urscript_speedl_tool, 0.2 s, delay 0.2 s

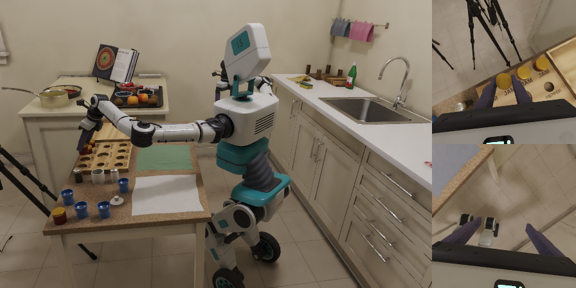R 80 604 1772, 0 100 0, 63 0 77, 128. L -598 650 1258, -45 89 7, 16 0 99, 42. Base. Camera 744, 2 44 90, 100 -4 0

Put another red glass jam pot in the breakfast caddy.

speedl(in_tool([0.000, 0.000, 0.000, 0.00, 0.00, 0.00]), a=5) # right
rq_move(0) # right
speedl(in_tool([-0.014, -0.001, 0.022, 0.00, 0.00, 0.00]), a=5) # left
rq_move(179) # left
set_base([0.000, 0.000, 0.00])
